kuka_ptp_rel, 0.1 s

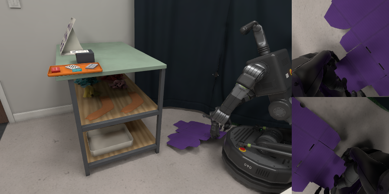R joints 44 23 -71 79 -141 63 -34, 336 -50 163, -13 70 -70, -18 -71 -68, 39, tips 15 10 116, 15 83 116, 6 44 75, -10 40 66, -22 39 60. L joints 45 23 -71 78 -140 64 -38, 338 49 163, -17 -70 -70, 14 -72 68, 40, tips 15 -9 116, 15 -85 116, 6 -43 74, -10 -40 66, -21 -39 60. Torso joints 6. Base. Camera -162 1379 1148, 66 -60 -44, -66 -75 2

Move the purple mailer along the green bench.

R: PTP_REL {A1 0.71, A2 0.76, A3 0.33, A4 2.19, A5 1.78, A6 2.58, A7 0.27}
R: GRIP(24.4)
R: SET_index({index_x -0.1, index_y 1.7, index_z -0.5})
L: PTP_REL {A1 0.59, A2 0.64, A3 0.36, A4 2.19, A5 1.47, A6 2.62, A7 0.66}
L: GRIP(24.6)
